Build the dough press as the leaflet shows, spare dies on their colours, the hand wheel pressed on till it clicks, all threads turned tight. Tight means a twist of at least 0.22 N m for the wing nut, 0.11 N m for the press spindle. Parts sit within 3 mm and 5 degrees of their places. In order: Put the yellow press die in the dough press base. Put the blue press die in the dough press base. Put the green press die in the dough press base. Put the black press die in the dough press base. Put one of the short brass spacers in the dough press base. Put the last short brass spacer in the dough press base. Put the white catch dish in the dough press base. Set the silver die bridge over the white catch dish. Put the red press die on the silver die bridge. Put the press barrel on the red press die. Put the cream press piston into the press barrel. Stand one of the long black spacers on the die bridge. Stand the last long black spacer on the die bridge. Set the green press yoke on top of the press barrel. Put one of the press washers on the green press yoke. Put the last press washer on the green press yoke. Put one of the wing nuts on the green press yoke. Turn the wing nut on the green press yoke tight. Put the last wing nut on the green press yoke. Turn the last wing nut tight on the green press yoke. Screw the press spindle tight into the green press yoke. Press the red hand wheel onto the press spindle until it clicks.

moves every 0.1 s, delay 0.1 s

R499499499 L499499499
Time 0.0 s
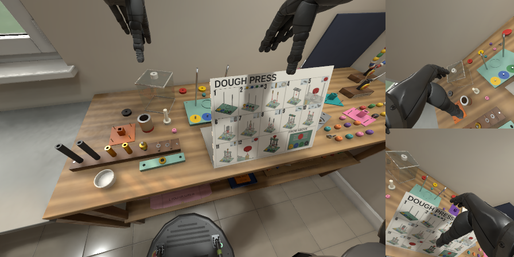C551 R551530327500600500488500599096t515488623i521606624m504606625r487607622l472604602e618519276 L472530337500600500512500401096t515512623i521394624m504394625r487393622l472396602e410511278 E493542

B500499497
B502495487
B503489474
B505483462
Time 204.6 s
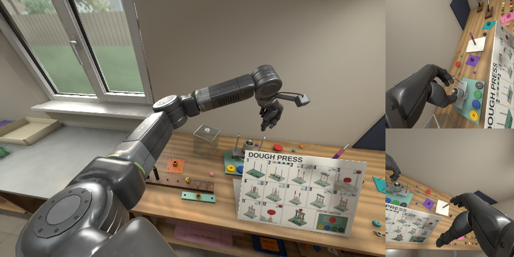C537 R631537310500600500542500591096t515488623i521606624m504606625r487607622l472604602e619527216 L578578356500600500418500443027t515474625i524432625m506432625r490460566l479461559e486554344 E540536

B491518579
B491519580
B491518579
B491517573
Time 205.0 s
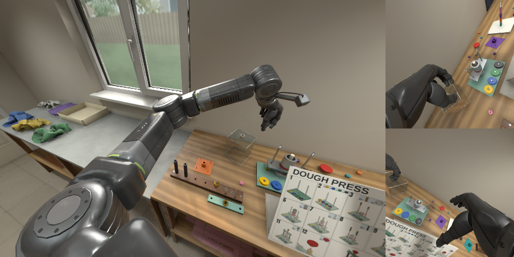C537 R631536310500600500542500591096t515488623i521606624m504606625r487607622l472604602e620527216 L578578356500600500418500443027t515474625i524432625m506432625r490460566l479461559e487554344 E540536

B492516567
B493515562
B494513554
B495510543
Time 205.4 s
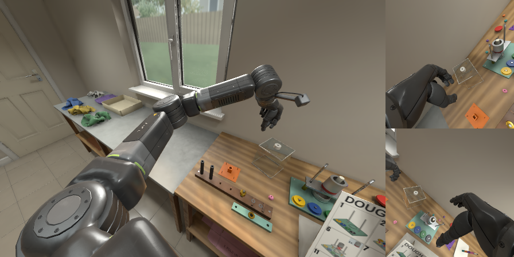C537 R631536310501600500542500591096t515488623i521606624m504606625r487607622l472604602e620527217 L578578356500600500418500443027t515474625i524432625m506432625r490460566l479461559e486554344 E540536

B496508533
B498505522
B499502510
hold
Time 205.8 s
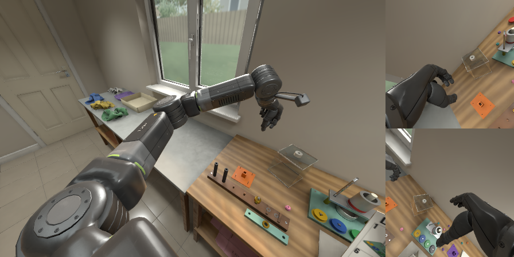C537 R631536311501600500542500591096t515488623i521606624m504606625r487607622l472604602e620527219 L578578356500600500418500443027t515474625i524432625m506432625r490460566l479461559e484555344 E540536

hold
hold
hold
hold
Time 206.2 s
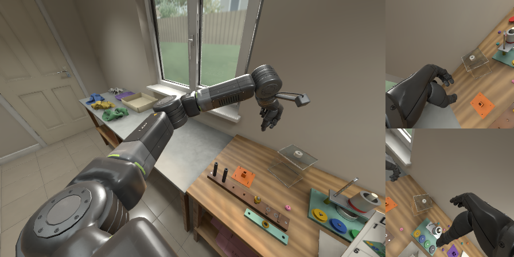C537 R631537311500600500542500591096t515488623i521606624m504606625r487607622l472604602e619527220 L578578356500600500418500443027t515474625i524432625m506432625r490460566l479461559e482555344 E540536

hold
E487501
E462504
E427508
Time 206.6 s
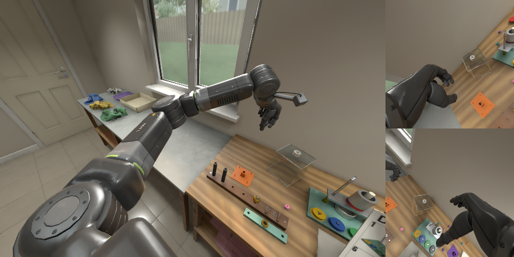C537 R629536314500600500539500592096t515488623i521606624m504606625r487607622l472604602e619527223 L575578358500600500420500441027t515474625i524432625m506432625r490460566l479461559e480554343 E539536

E395511
E373514
E363515
E368514
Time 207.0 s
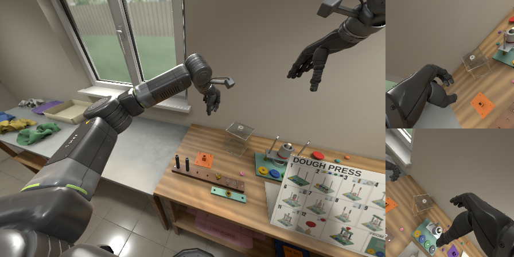C540 R580535359500600500497500600096t515488623i521606624m504606625r487607622l472604602e609526273 L512576376500600500452500412027t515474625i524432625m506432625r490460566l479461559e432553323 E514539

E388512
E420509
hold
hold
